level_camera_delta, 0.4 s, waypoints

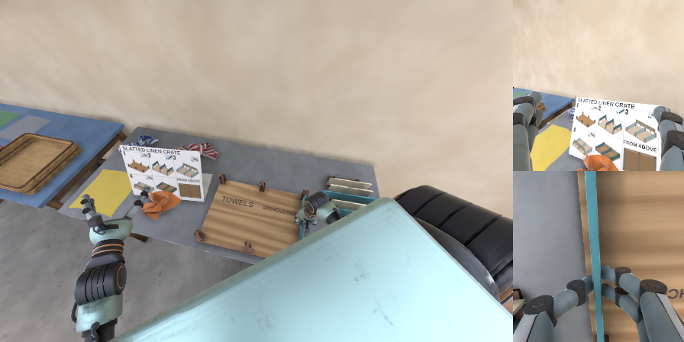R 228 831 274, 0 100 0, -97 0 23, 1, tips 0 -11 144, 12 8 145, -12 8 146. L -420 469 238, -32 4 95, 94 17 31, 126, tips 0 75 145, 12 -74 147, -12 -74 147. Base. Head -25 55. Camera 903, 0 82 58, 100 0 0

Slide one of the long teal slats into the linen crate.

R500499499499500500499t500527484i500479489m500478489 L501500502500500500500 B500500500 E501500
